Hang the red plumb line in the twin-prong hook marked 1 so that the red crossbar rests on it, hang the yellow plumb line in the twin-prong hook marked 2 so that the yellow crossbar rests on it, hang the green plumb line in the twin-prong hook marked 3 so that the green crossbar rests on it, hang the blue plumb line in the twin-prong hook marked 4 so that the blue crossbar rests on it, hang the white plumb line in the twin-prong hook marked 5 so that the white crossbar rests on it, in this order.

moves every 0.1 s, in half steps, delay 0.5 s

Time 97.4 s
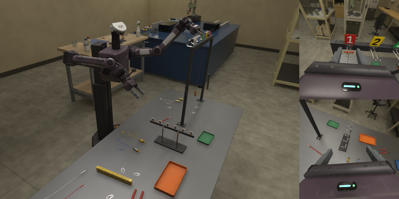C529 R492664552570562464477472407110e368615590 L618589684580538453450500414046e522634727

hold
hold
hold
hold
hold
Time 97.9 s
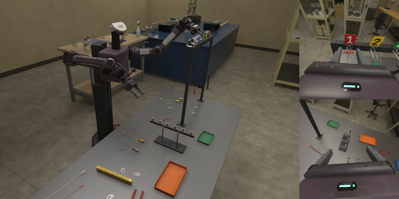C529 R492664552570562464477472407110e368615590 L618589684580538453450500414046e522634727

hold
hold
hold
hold
hold
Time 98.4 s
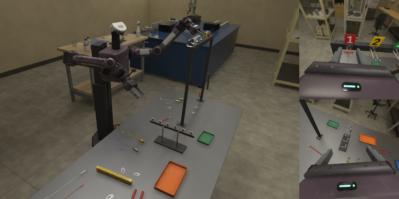C529 R492664552570562464477472407110e368615590 L618589684580538453450500414046e522634727

hold
hold
hold
hold
hold
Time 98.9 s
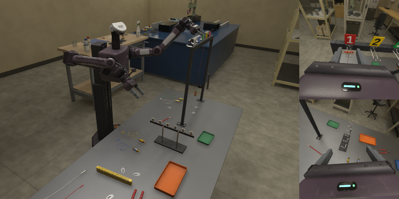C529 R492664552570562464477472407110e368615590 L618589684580538453450500414046e522634727

hold
hold
hold
hold
hold
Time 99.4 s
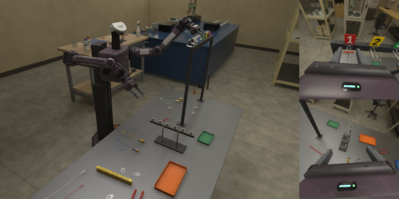C529 R492664552570562464477472407110e368615590 L618589684580538453450500414046e522634727

hold
hold
hold
hold
hold
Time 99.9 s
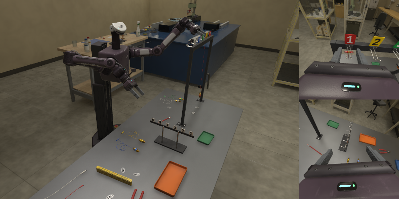C529 R492664552570562464477472407110e368615590 L618589684580538453450500414046e522634727

hold
hold
hold
hold
hold
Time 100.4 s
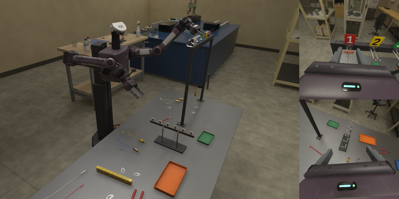C529 R492664552570562464477472407110e368615590 L618589684580538453450500414046e522634727

hold
Le502490516
Le503480530
Le501476532
Le500474530
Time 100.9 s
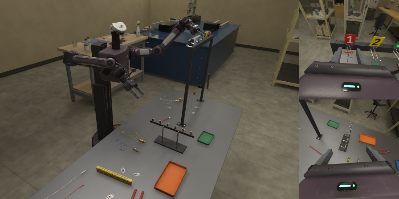C529 R492664552570562464477472407110e368615590 L618589684580538453450500414046e522634727

Le498472531
Le497470530
Le495472526
Le494472525
Le492472523
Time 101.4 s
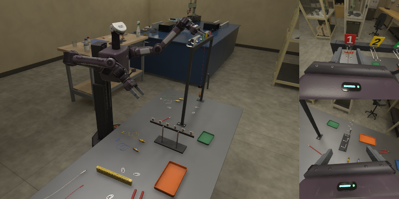C529 R492664552570562464477472407110e368615590 L618589684580538454450500414046e523630733

Le491472522
Le490472520
Le490474517
Le489474516
Le488476514
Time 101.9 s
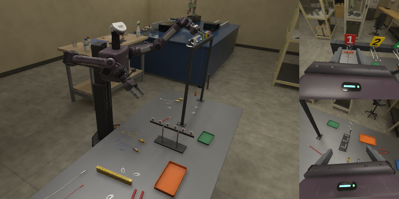C529 R492664552570562464477472407110e368615590 L618589684580538454450500414046e522624739

Le488476511
Le487476512
Le488478511
Le487478510
Le486478508
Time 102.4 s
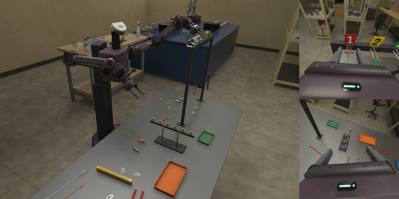C529 R492664552570561464477472407110e368615590 L618589684580538453450500414046e520616745

Le488480507
Le488480507
Le486478508
Le485478506
Le484480505
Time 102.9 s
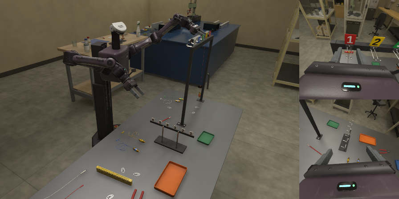C529 R492664552570562464477472407110e369615590 L618589684580538453450500414046e516609749

Le485482504
L495498506
L490498510
L479498516
L467496522
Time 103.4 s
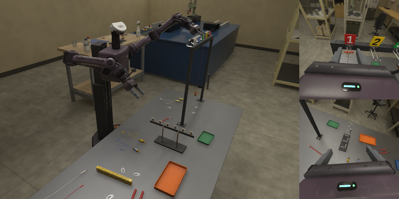C529 R492664552570561464477472407110e369615590 L618589684580538453449500414046e513604752

L450494533
L439494538500498500500
L438500537498496501500
L443510530500492503500
L453526520502486503500
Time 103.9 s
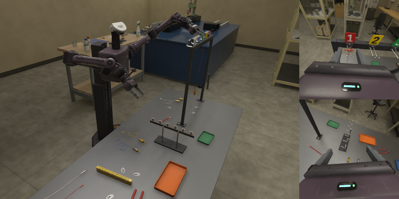C529 R492664552570562464477472407110e369615590 L614588687580538453450500414046e510602758

L462542509502480503500e489498516
L473556500502474506500e493490500
L476564498503470508500e501490484
L476566495502468506500e504486472
L479568496502470506500e496478468
